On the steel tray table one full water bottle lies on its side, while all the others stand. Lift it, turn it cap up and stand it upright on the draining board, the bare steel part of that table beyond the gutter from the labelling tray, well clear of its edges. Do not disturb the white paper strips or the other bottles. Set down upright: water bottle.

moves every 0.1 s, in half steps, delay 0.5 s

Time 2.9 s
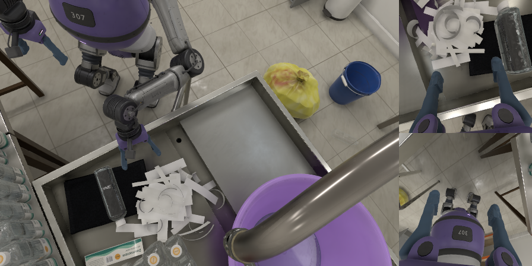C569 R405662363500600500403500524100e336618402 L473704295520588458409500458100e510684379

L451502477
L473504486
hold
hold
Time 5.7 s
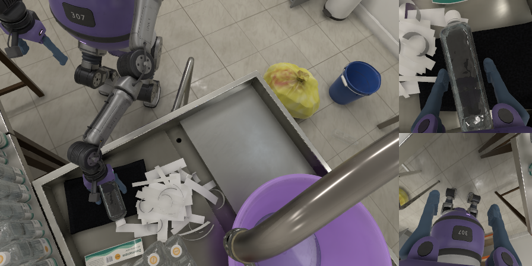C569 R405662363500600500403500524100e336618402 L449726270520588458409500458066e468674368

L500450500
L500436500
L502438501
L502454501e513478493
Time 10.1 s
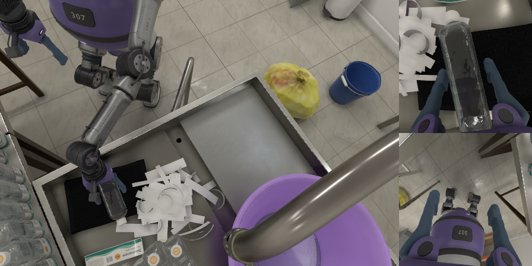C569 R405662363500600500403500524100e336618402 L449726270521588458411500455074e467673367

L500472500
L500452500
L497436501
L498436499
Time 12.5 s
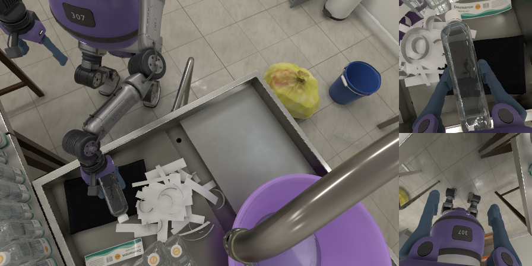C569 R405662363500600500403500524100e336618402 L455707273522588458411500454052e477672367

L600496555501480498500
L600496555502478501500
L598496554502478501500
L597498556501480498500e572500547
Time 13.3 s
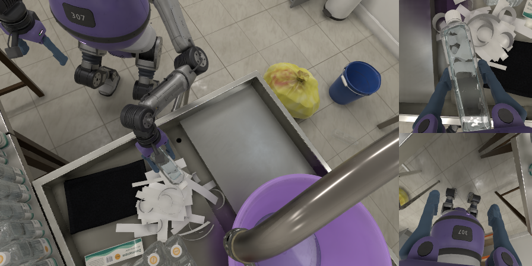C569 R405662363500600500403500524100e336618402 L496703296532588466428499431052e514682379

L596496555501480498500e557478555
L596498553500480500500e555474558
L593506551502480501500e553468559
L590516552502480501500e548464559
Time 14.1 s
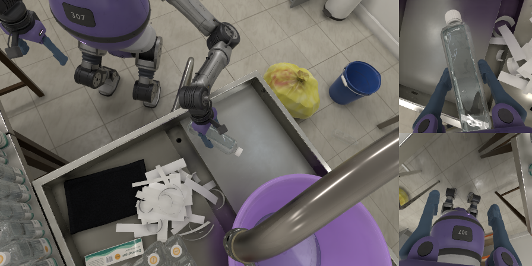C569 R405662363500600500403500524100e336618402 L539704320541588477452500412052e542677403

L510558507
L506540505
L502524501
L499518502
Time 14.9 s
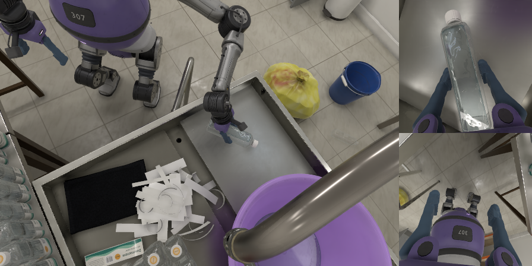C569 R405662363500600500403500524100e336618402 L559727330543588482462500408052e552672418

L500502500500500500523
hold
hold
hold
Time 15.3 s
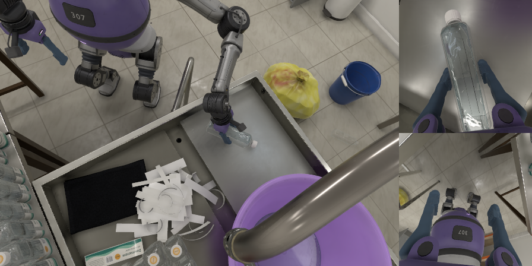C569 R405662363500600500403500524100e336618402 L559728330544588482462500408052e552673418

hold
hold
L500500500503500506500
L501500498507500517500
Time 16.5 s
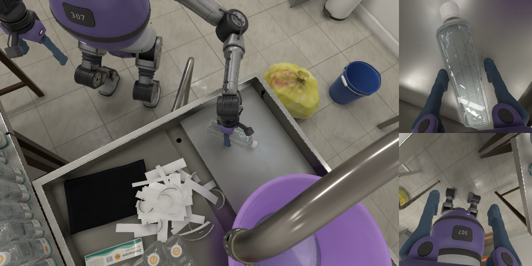C569 R405662363500600500403500524100e336618402 L559729330524597490462500408075e550674416

L501498498514500530500
L500500500511500526500
L500500500507500517500
L502500501503500506500
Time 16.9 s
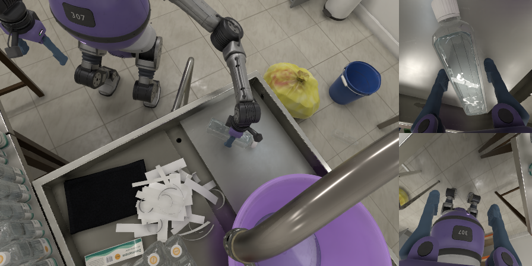C569 R405662363500600500403500524100e336618402 L559729330498600501462500408075e546677409

L502500501
hold
L500500500500500500469
hold
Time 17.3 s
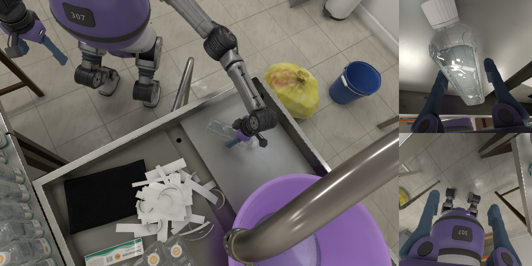C569 R405662363500600500403500524100e336618402 L559728330476597510461500408075e539676398

hold
hold
hold
hold
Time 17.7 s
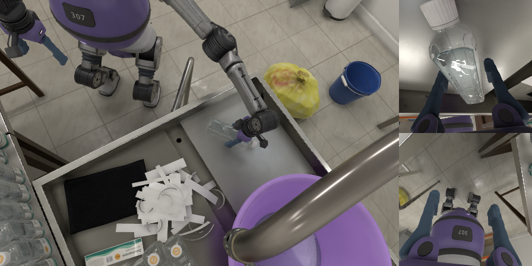C569 R405662363500600500403500524100e336618402 L559728330475596511461500408075e538675396

L500490500499500497500
L500472500
L503456499496498491500
L504450500491498482500
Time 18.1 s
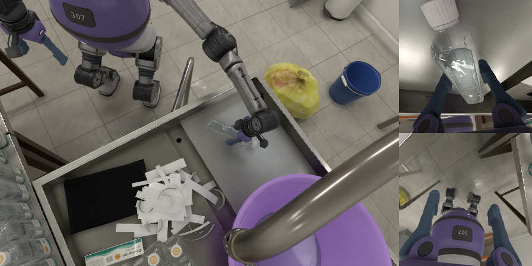C569 R405662363500600500403500524100e336618402 L559728330474596511461500408052e538675396

L503452499490500477500
L503460499491500479500
L500474500495500488500
L500488500498500495500
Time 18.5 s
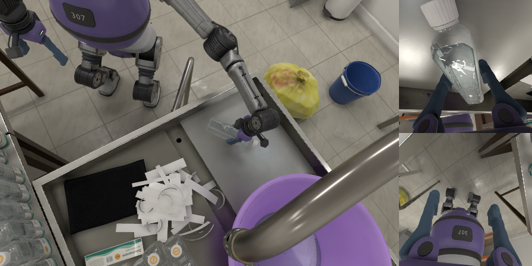C569 R405662363500600500403500524100e336618402 L559725330477597510461500408051e539675397

hold
hold
hold
L502490501495502493500
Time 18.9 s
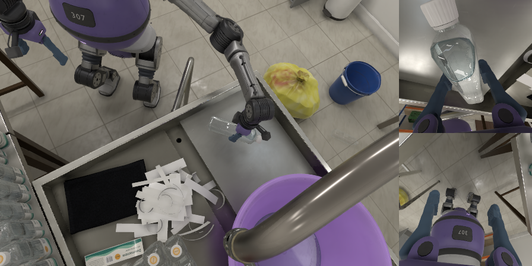C569 R405662363500600500403500524100e336618402 L560716330493600503462500408051e545674405

L504484500490502484500
L506478501488502476500e524482533
L507476499485502472500e526474536
L509474500485504469500e526468536
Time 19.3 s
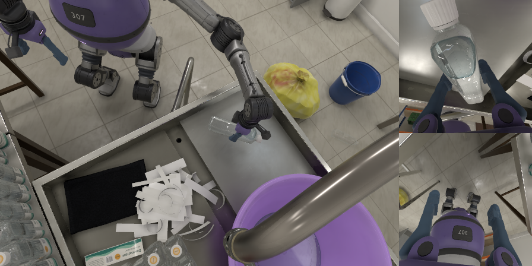C569 R405662363500600500403500524100e336618402 L560716330494600503462500408051e545673405

L511474501484504469500
L512476502484504469500
L514476503484502469500
L514478503484502469500
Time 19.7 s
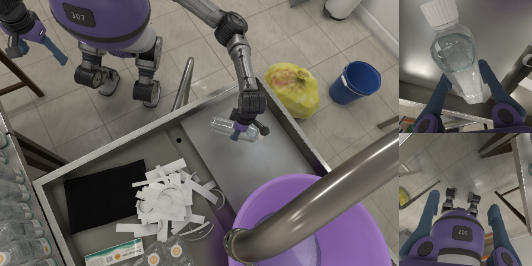C569 R405662363500600500403500524100e336618402 L561713329509599495460499408051e549671410

L513480500484504469500
L513482500484504469500e504406509
L512484504484504469500
L512486502483504468500
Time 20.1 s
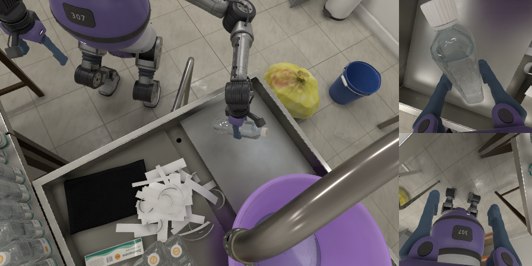C569 R405662363500600500403500524100e336618402 L564709330533593483458498409051e554663418

L512488502484504469500
L512490502485502468500
L512492504484502467500
L508496502483502468500
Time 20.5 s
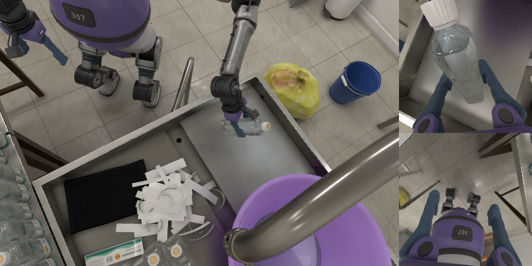C569 R405662363500600500403500524100e336618402 L567705330554579471455498411051e556646422

L506496501484504469500
L504500500486504470500
L504504500487502473500
L503510499490500481500
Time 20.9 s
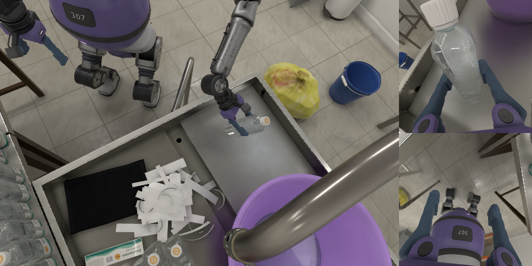C569 R405662363500600500403500524100e336618402 L570703330570559460452498412051e556640422

L500516500494500490500
L497518501
L497516501
hold
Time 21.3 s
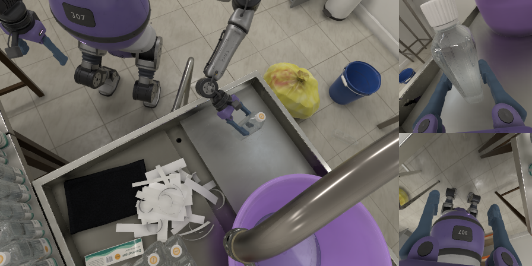C569 R405662363500600500403500524100e336618402 L571704330580537453449500414051e556646422

L500506500
L500506500502500501500
hold
hold
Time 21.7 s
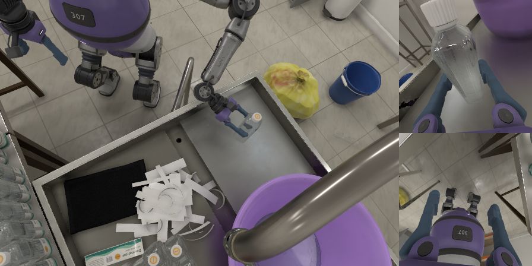C569 R405662363500600500403500524100e336618402 L571708330582529451449500414051e556657423

L502508501500500500537
hold
hold
hold
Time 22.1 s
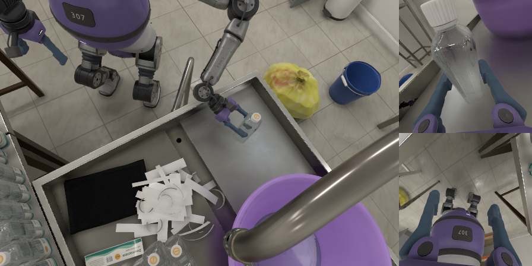C569 R405662363500600500403500524100e336618402 L571708330583528451449500414051e556658423

hold
hold
L498498499502500501512
L494484503
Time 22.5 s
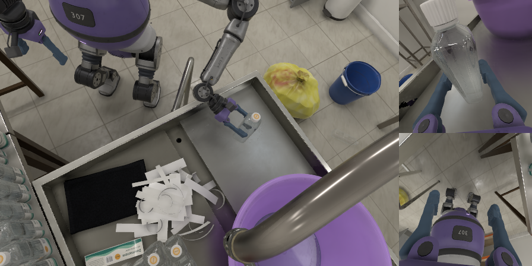C569 R405662363500600500403500524100e336618402 L571708330583528451449500414059e556659423

L487466507
L477450513
L467440519
L454434528
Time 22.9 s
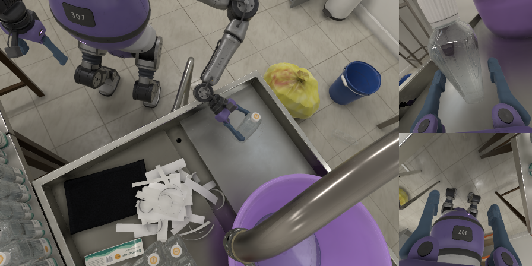C569 R405662363500600500403500524100e336618402 L571709330583528452449500414093e556659423

L444438534
L439448538500500500500
L439458538e494470499
L448470531
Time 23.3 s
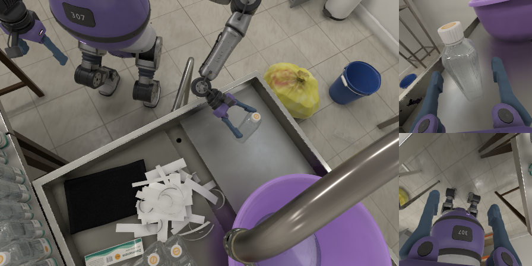C569 R405662363500600500403500524100e336618402 L567700332583529451449500414100e557651422

L461478522
L478488511
hold
hold
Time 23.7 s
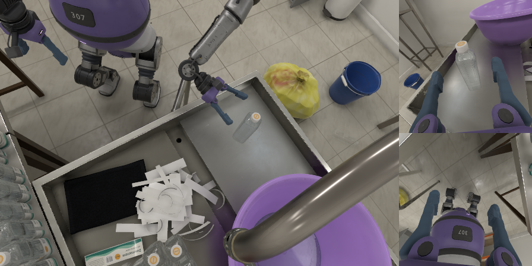C569 R405662363500600500403500524100e336618402 L555688340582529451449500414100e555636422

hold
hold
hold
hold
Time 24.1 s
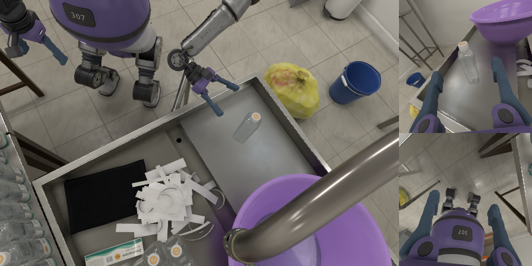C569 R405662363500600500403500524100e336618402 L548683344582529451449500414100e555635422

hold
hold
hold
hold
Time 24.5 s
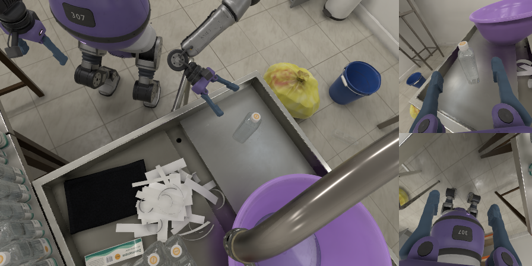C569 R405662363500600500403500524100e336618402 L548683344582529451449500414100e555635422

hold
hold
hold
hold
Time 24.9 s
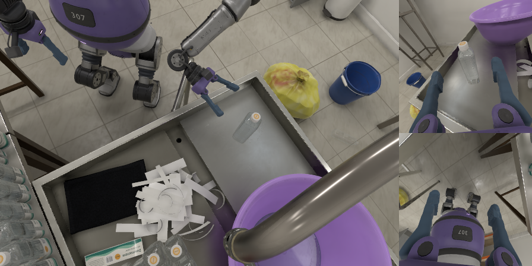C569 R405662363500600500403500524100e336618402 L548684344583529451449500414100e555635422

hold
hold
hold
hold
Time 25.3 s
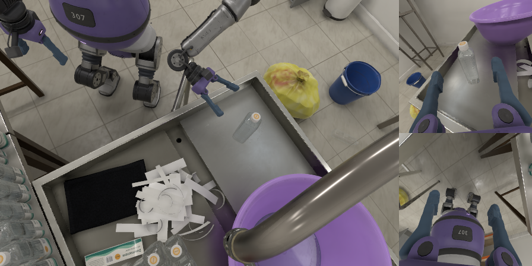C569 R405662363500600500403500524100e336618402 L548684344583529451449500414100e555635422

hold
hold
hold
hold
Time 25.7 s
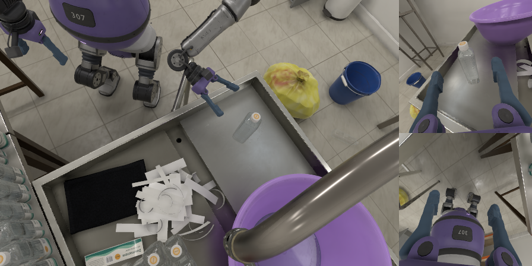C569 R405662363500600500403500524100e336618402 L548684344582529451449500414100e555635422

done
